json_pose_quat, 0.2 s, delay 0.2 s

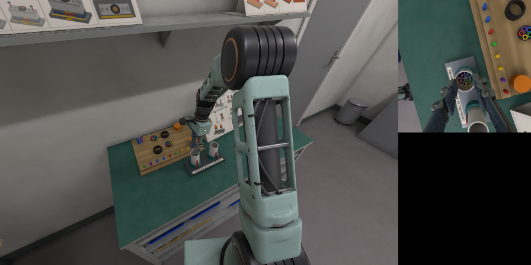R 502 116 154, -6 17 -98, 91 41 2, 33. Base. Camera 2 129 736, 72 -5 -69, -7 -100 0
{"arm": {"position": [0.502, 0.116, 0.154], "rotation": [0.073, -0.540, -0.837, -0.056], "gripper": 0.033}, "base": [0.000, 0.000, 0.000]}

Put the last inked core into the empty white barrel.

{"arm": {"position": [0.537, 0.186, 0.158], "rotation": [0.088, -0.626, -0.770, -0.080], "gripper": 0.044}}
